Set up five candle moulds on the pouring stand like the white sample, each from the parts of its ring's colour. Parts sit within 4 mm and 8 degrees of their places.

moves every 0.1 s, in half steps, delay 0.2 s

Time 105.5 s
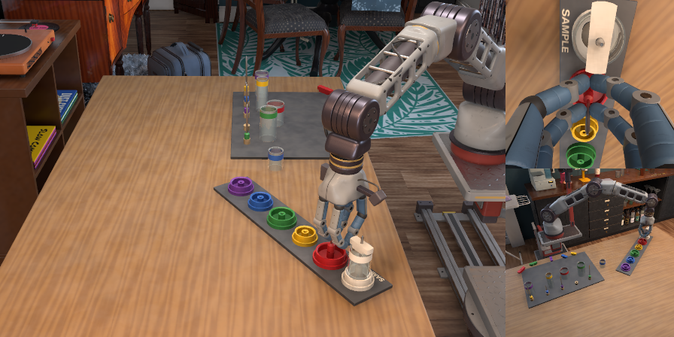C529 R546674501500600501426501433000t518493646i518507646m482506647r482489647e605595574

R500498500r500491500
R500494500
R500480500r500498500
R499466504
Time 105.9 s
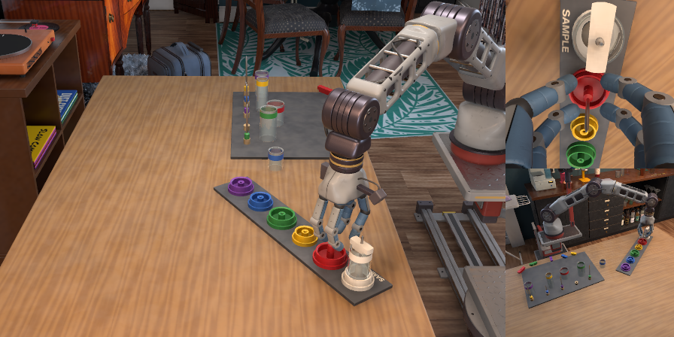C529 R546673501500600500426501433025t518479647i518520647m482520647r482480646e605595574

R497448520500506500500
R491434544500512500500
R484440569500514500500
R479456588500516500500
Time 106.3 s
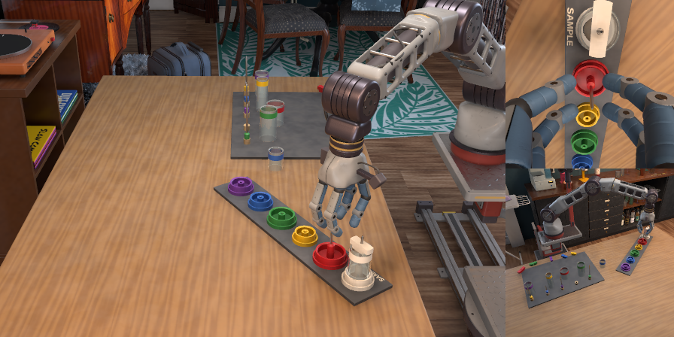C529 R546664504500600500424501435027t518479647i518522647m482522647r482479646e605592575

R476470598500520500500
R476476601500522500500
R475482603501524498500
R476482604500524500500
